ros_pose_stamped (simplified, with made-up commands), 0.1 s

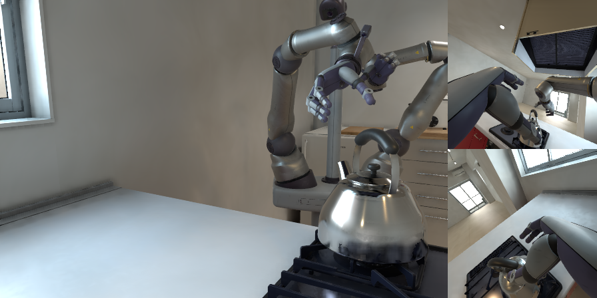R 657 -78 319, 78 27 -56, 24 -96 -14, 79, tips 17 3 137, 27 98 138, 6 98 138, -16 99 133. L 227 60 393, 77 -57 -28, -59 -49 -64, 106, tips 17 12 136, 28 -115 137, 6 -116 138, -18 -116 134. Camera 1460 -223 361, -97 -15 -17, -15 99 -2
right_pose: {position: {x: 0.6565, y: -0.0780, z: 0.3186}, orientation: {x: -0.880, y: -0.074, z: -0.454, w: 0.115}}
right_gripper: {position: 0.0785}
right_thumb: {thumb_x: 0.0168, thumb_y: 0.0034, thumb_z: 0.1365}
right_index: {index_x: 0.0268, index_y: 0.0984, index_z: 0.1379}
right_middle: {middle_x: 0.0055, middle_y: 0.0985, middle_z: 0.1376}
right_ring: {ring_x: -0.0162, ring_y: 0.0995, ring_z: 0.1335}
left_pose: {position: {x: 0.2268, y: 0.0604, z: 0.3929}, orientation: {x: -0.618, y: 0.506, z: -0.600, w: 0.028}}
left_gripper: {position: 0.1056}
left_thumb: {thumb_x: 0.0165, thumb_y: 0.0121, thumb_z: 0.1358}
left_index: {index_x: 0.0284, index_y: -0.1149, index_z: 0.1373}
left_middle: {middle_x: 0.0055, middle_y: -0.1156, middle_z: 0.1378}
left_ring: {ring_x: -0.0176, ring_y: -0.1161, ring_z: 0.1338}

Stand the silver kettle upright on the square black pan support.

right_pose: {position: {x: 0.6494, y: -0.0807, z: 0.3213}, orientation: {x: -0.882, y: -0.074, z: -0.451, w: 0.115}}
right_gripper: {position: 0.0788}
right_thumb: {thumb_x: 0.0169, thumb_y: 0.0035, thumb_z: 0.1365}
right_index: {index_x: 0.0269, index_y: 0.0984, index_z: 0.1379}
right_middle: {middle_x: 0.0055, middle_y: 0.0983, middle_z: 0.1376}
right_ring: {ring_x: -0.0159, ring_y: 0.0989, ring_z: 0.1338}
left_pose: {position: {x: 0.2268, y: 0.0603, z: 0.3929}, orientation: {x: -0.619, y: 0.506, z: -0.600, w: 0.029}}
